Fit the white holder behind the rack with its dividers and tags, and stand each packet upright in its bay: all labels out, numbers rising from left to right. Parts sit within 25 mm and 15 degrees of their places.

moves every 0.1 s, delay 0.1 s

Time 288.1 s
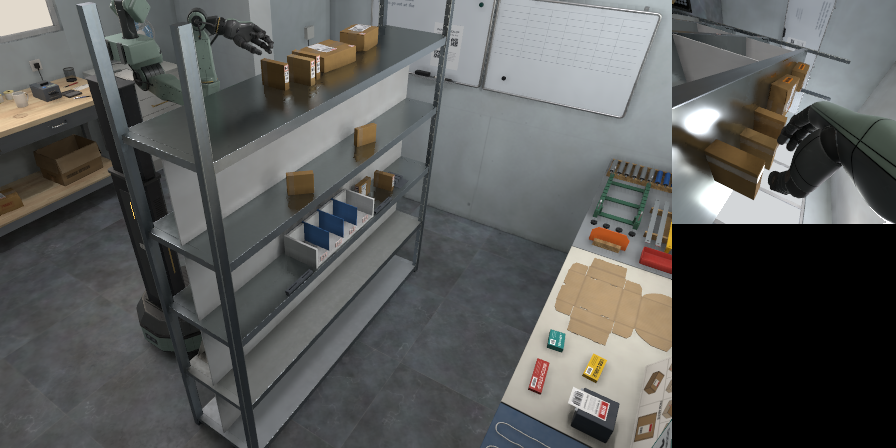C536 R429639733580537453549503587047t519523648i531589650m508589649r487548580e366697735

R481534545497495494500
R482540545499496494500
R485546543503497496500
R489549539506499500500
R493552534511501503500
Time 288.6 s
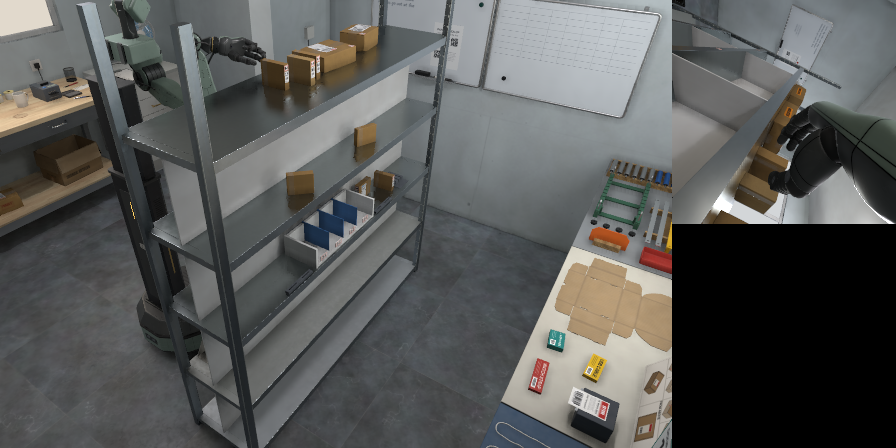C536 R419658757588525459543500590047t519523648i531589650m508589649r487548580e366724746

R496555529515503505500
R499556524517504508500
R501556521519506510500
R503557518521507511500
R505558515522508512500
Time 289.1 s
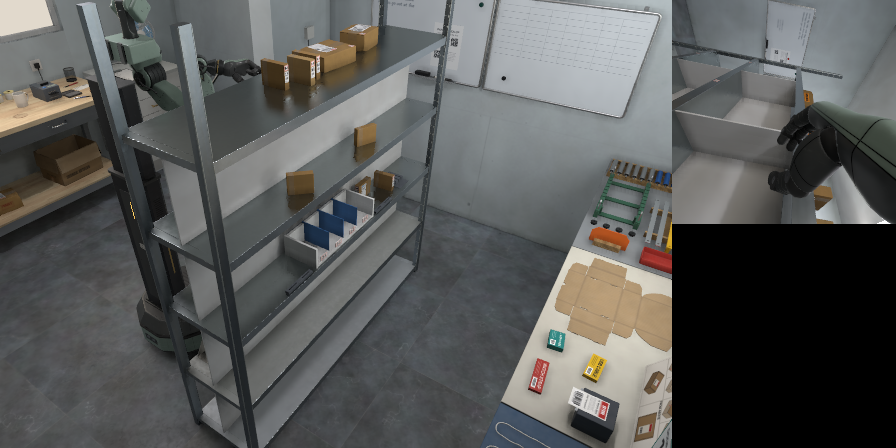C536 R417689772581545462550480584047t519523648i531589650m508589649r487548580e360751765

R507557513522508513500
R508558511522508513500
R509559510520509512500
R510559510518509512500
R511558511516507511500
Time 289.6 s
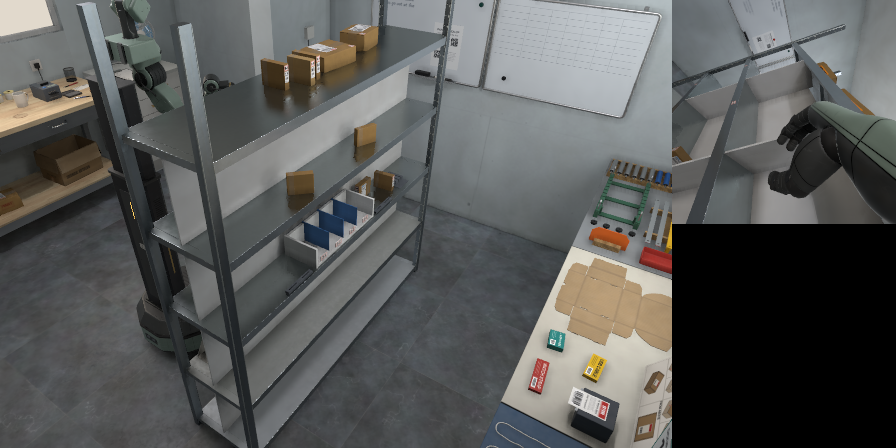C536 R421723780561575476570463562047t519523648i531589650m508589649r487548580e344771780

R512559512513506510500
R513559514508506508500
R514558517502504505500
R515557520495502502500
R517556524489500500500
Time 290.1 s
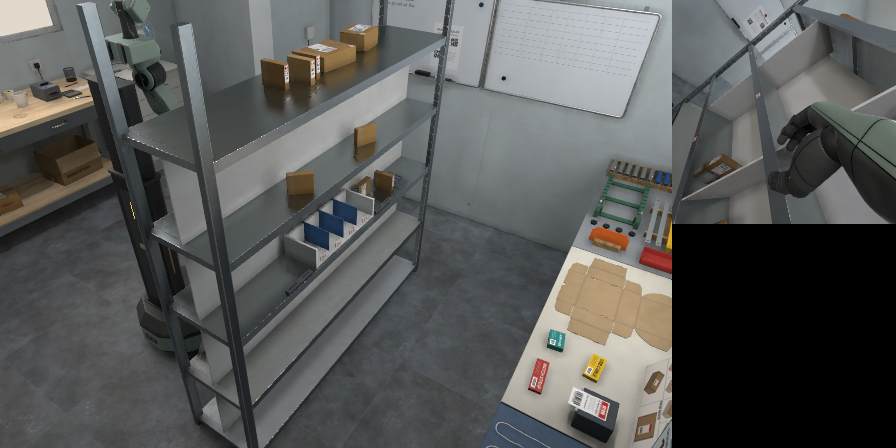C536 R427756788544589486582466545047t519523648i531589650m508589649r487548580e326782791

R521555526482498498500
R526553526478496497500
R532551524478495497500
R536548521479495498500
R539544515484496499500
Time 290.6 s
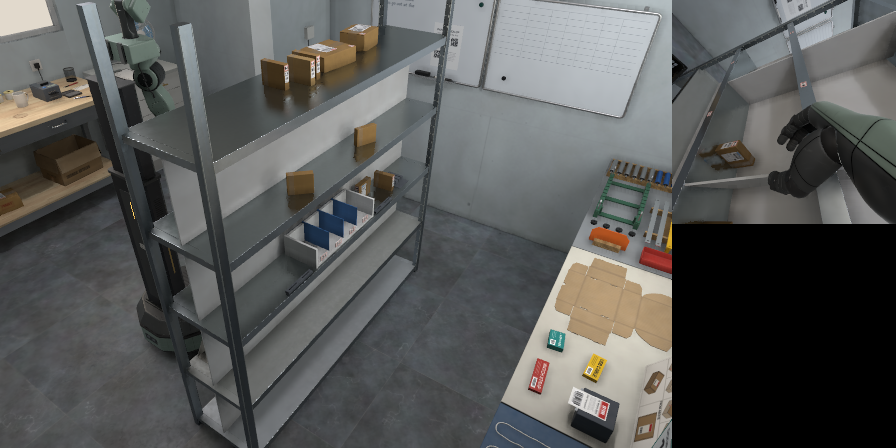C536 R440786800546580461581481556047t519523648i531589650m508589649r487548580e316786801

R541540510490497500500
R541536505494499502500
R539534502497500503500
R537532501499500503500
R532529499500500503500
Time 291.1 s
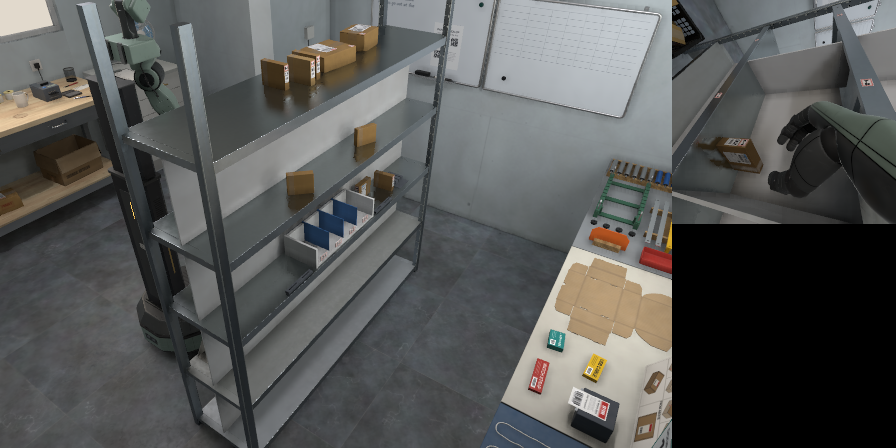C536 R461809804544573448579496561047t519523648i531589650m508589649r487548580e330781804

R530527498501500503500
R525524498502500503500
R519521497502500502500
R512514497
R505505499
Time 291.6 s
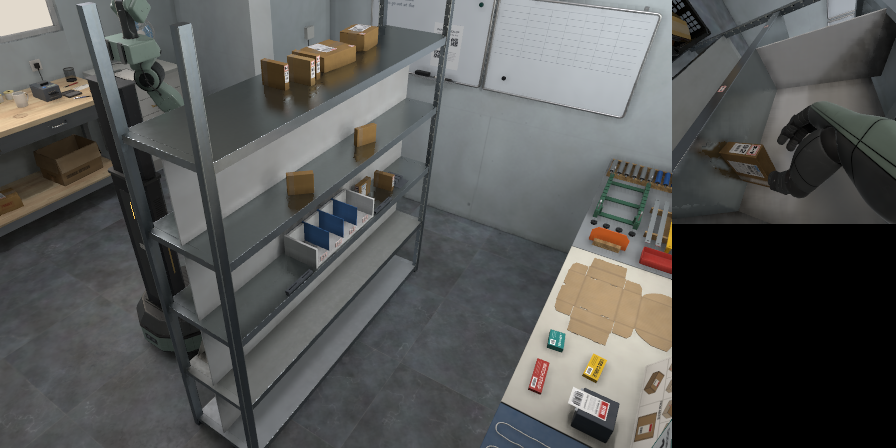C536 R475825803538577448581501559047t519523648i531589650m508589649r487548580e346772805

hold
hold
hold
hold
R501500499
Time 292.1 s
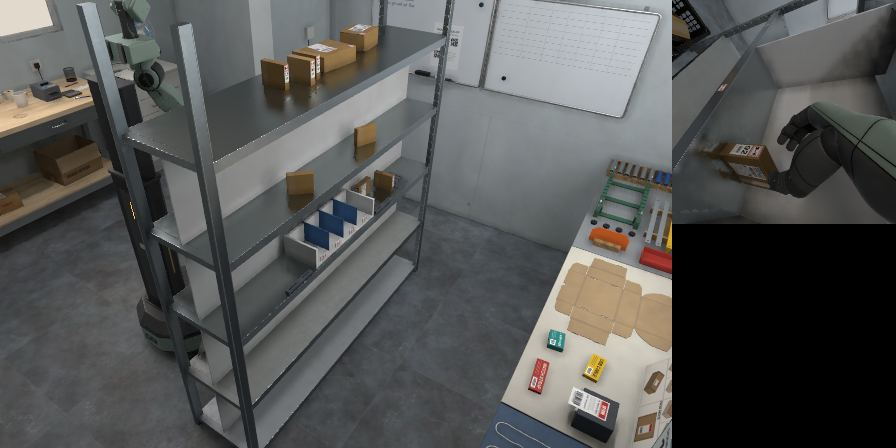C536 R476827803539577448580500560047t519523648i531589650m508589649r487548580e347771805

R502499499
R502499499
hold
hold
hold
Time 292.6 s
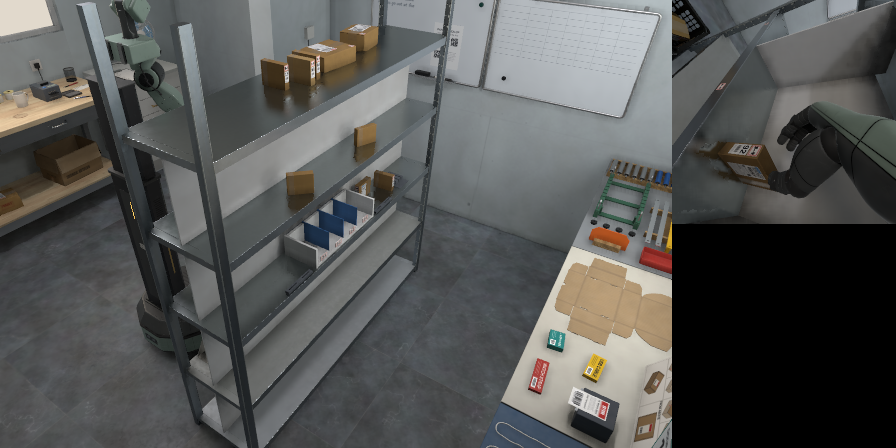C536 R477827802539577448580500560047t519523648i531589650m508589649r487548580e348770805

R498508501500501500500
R497517500
R499521497500501500500
R502520494
R504517492
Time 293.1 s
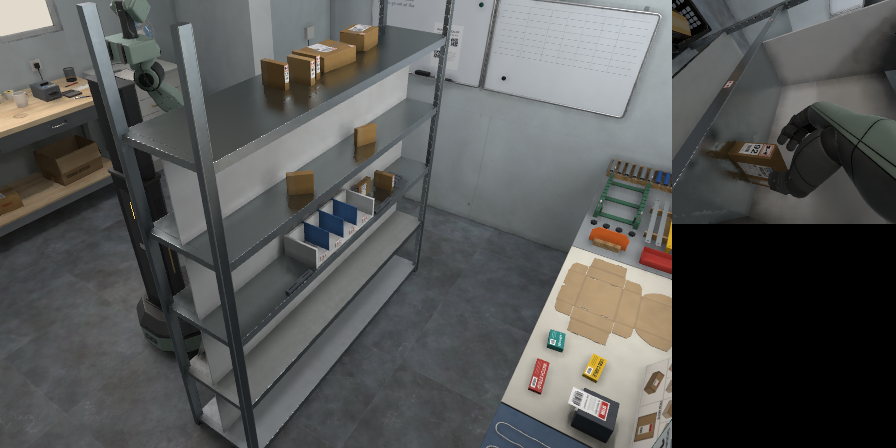C536 R477834802538577448581500558047t519523648i531589650m508589649r487548580e348770805

R505513492
R503507496
hold
R500499500
hold
